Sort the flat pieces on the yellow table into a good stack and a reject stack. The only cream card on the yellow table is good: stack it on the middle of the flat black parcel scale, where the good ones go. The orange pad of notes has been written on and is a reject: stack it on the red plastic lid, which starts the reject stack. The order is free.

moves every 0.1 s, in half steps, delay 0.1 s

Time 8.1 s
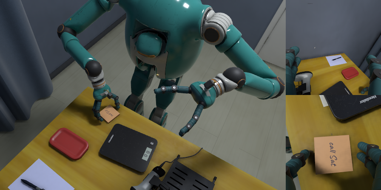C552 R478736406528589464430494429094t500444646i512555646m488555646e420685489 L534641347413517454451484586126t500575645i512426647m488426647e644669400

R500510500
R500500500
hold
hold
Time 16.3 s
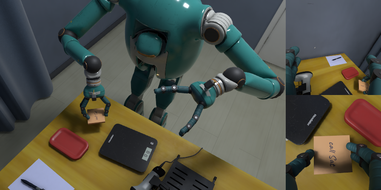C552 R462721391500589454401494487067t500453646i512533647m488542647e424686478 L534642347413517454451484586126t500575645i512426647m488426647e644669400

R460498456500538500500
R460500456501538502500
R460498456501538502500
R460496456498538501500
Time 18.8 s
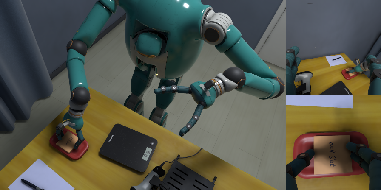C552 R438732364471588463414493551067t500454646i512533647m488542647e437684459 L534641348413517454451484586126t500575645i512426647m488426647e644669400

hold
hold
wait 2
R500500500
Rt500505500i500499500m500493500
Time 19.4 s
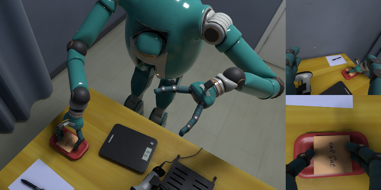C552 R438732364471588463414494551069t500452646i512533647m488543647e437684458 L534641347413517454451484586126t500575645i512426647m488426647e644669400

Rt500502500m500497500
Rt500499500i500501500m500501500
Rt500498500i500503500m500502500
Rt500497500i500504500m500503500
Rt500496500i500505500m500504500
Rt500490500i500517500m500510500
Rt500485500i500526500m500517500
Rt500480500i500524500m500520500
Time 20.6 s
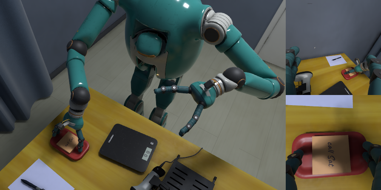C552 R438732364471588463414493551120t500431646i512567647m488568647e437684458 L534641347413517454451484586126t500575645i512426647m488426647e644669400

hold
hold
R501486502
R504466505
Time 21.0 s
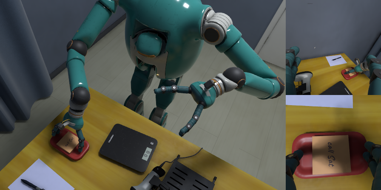C552 R438731364471588463414493551121t500431645i512569646m488568647e437684459 L534641347413517454451484586126t500575645i512426647m488426647e644669400

R512450511503494501500
R524444515504488501500
R536456520507480502500
R544478523509472503500
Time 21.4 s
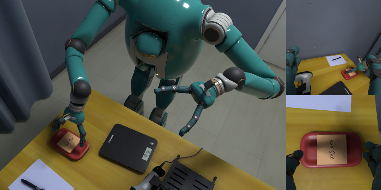C552 R442721367473589463411492546121t500430645i512569646m488568647e435682459 L534641347413517454451484586126t500575645i512426647m488426647e644669400

R549494526511466503500e489496506
R551498527511466503500e491494505
R551498527511466503500
R551500525511466503500
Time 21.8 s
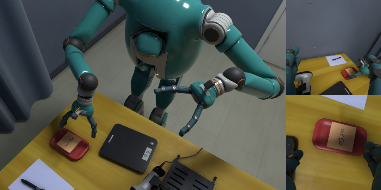C552 R453719373479591464403487522121t500430645i512569646m488568647e433681460 L534641348413517454451484586126t500575645i512426647m488426647e644669400

R551502527511466503500
R553498525511466503500
R553498525511466503500
R553498525511466503500
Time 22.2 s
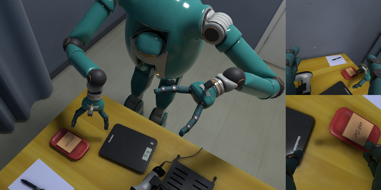C552 R464719379486593467402484495121t500430645i512569646m488568647e434681459 L534641347413517454451484586126t500575645i512426647m488426647e644669400

R551500527511466503500
R551500527513466502500
R553500525511466503500e505492484
R553498525511466503500e507490483
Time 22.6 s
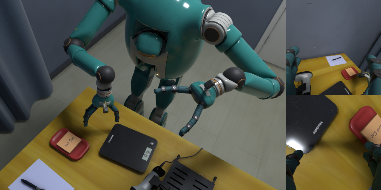C552 R475719385492596472407483468121t500430645i512569646m488568647e435680457 L534641347413517454451484586126t500575645i512426647m488426647e644669400

R551498525511466503500e511494484
R553498525511466503500e513494483
R553500527511466503500
R553500527511466503500
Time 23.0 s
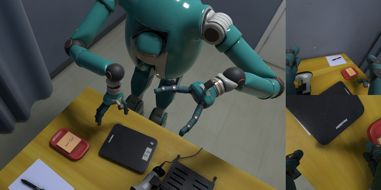C552 R487719391496598479419484444121t500430645i512569646m488568647e438679453 L534641347413517454451484586126t500575645i512426647m488426647e644669400

R553500525511468503500e518488477
R553498525511468503500e511472471
R551498525511466503500e513472470
R553500525511466503500e517474469
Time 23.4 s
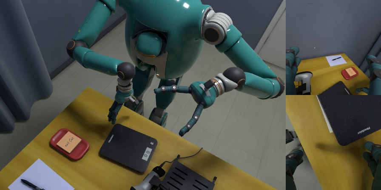C552 R498718397498599486436488424121t500430645i512569646m488568647e441675447 L534641348413517454451484586126t500575645i512426647m488426647e644669400

R551504525511466503500e519470468
R546510523511466503500e522476472
R538528519509474501500
R528548514506484500500
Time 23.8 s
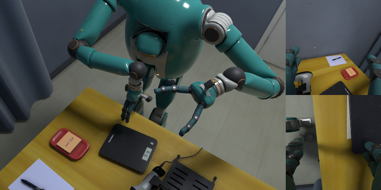C552 R509720402498600493458493410121t500430645i512569646m488568647e446671442 L534641347413517454451484586126t500575645i512426647m488426647e644669400

R515554508
R505550503500498500500
R500532500
R500512500
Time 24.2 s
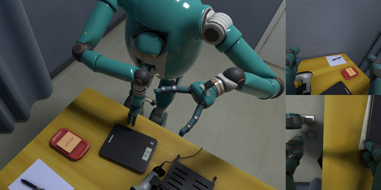C552 R512731404498600495462495408121t500430645i512569646m488568647e448676444 L534641347413517454451484586126t500575645i512426647m488426647e644669400

hold
hold
hold
R497502499500496500500
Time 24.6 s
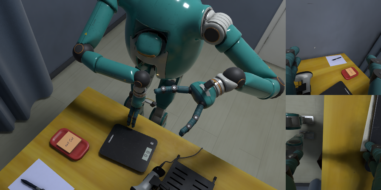C552 R512732404498600495462494408121t500430645i512569646m488568647e448676444 L534641347413517454451484586126t500575645i512426647m488426647e644669400

R495506497500494500500
R495510497500494500500
R497510499
R499510498
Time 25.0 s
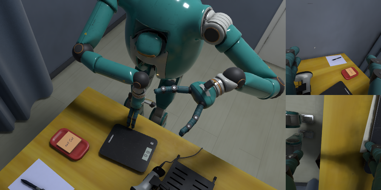C552 R511734403498600495465495406121t500430645i512569646m488568647e448676444 L534641347413517454451484586126t500575645i512426647m488426647e644669400

R499510498
R499510498
R497510499m500502499
R500498500
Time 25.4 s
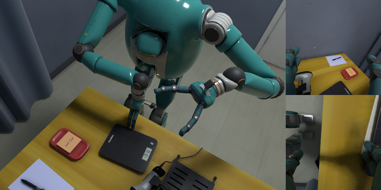C552 R511736403498600495466494406120t500430645i512568647m488567647e448677445 L534641348413517454451484586126t500575645i512426647m488426647e644669400

Ri500501500m500503499
hold
Rm500503499
hold
Rm500503499
hold
R500506500
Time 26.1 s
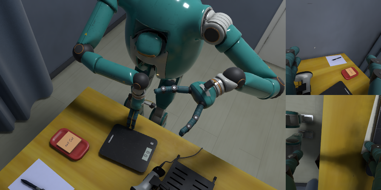C552 R511735403498600495465495406121t500430645i512569647m488568647e448677444 L534641347413517454451484586126t500575645i512426647m488426647e644669400

R498510501m500503499
R498510501
Rm500503499
R499502498
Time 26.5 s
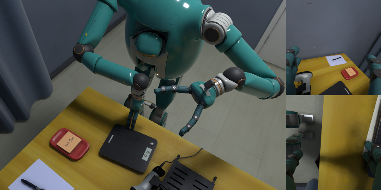C552 R511736404498600495465494406121t500430645i512569647m488568647e448677445 L534641347413517454451484586126t500575645i512426647m488426647e644669400

hold
R499504498m500504499
hold
R499502498
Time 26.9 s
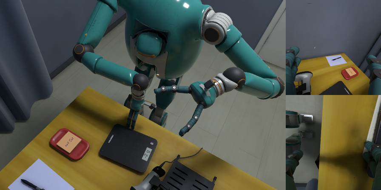C552 R511737403498600495465494406121t500430645i512569647m488568647e448677445 L534641348413517454451484586126t500575645i512426647m488426647e644669400

hold
hold
R499502498
R499506498
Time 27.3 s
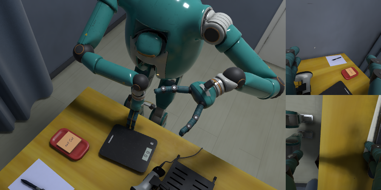C552 R511737403498600495465494406121t500430645i512569647m488568647e448677445 L534641348413517454451484586126t500575645i512426647m488426647e644669400

R500510500
R500508500
R500506500
R500506500
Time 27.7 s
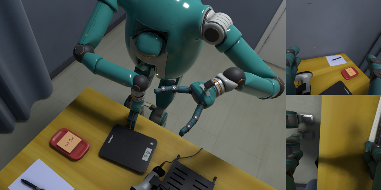C552 R511738403498600494465494406122t500430645i512569646m488569647e448678445 L534641348413517454451484586126t500575645i512426647m488426647e644669400

R500506500i500499500
R500506500
R500508500
R498508501
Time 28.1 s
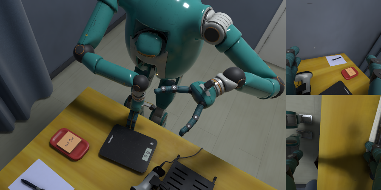C552 R511738403498600494465493407122t500430645i512569646m488569647e448678445 L534641348413517454451484586126t500575645i512426647m488426647e644669400

R497508503m500502499
R495506504i500498501
R493508504
R491508505
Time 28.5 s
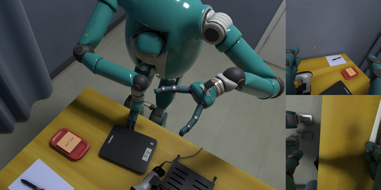C552 R511739403498600493466493406123t500430645i512570646m488570646e448678446 L534642347413517454451484586126t500575645i512426647m488426647e644669400

R491508505m500499500
Ri500496502
Ri500495502m500498501
hold
Ri500494502m500497501
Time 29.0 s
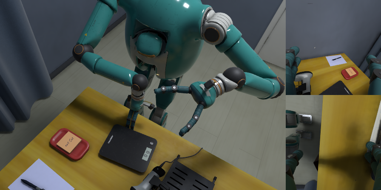C552 R510739404498600493466492406124t500430645i512571646m488571646e447678446 L534641348413517454451484586126t500575645i512426647m488426647e644669400

Rm500497501
R496506501505502496500i500493502
R500506500504502492500m500496502
R503506501502502493500
R503506503502500493500
R506506506i500494502
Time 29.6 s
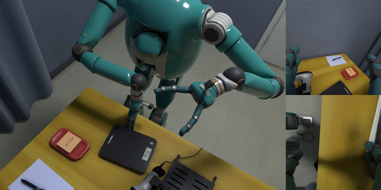C552 R510739404501600491465492407122t500430645i512568647m488570646e446679448 L534641348413517454451484586126t500575645i512426647m488426647e644669400

R508506510i500495502m500496502
R510506511m500495502
R509506514m500494502
R509506516
